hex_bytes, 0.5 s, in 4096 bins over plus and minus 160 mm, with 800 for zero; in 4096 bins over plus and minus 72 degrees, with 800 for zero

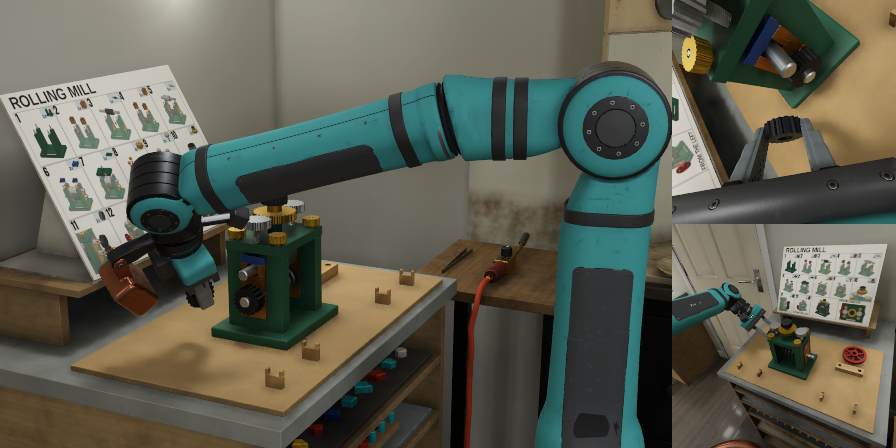R -198 476 1381, 9 78 62, 51 50 -70, 38. Camera 576, 0 27 96, 100 0 0

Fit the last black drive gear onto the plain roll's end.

9AD96972472C8D94B2BD3
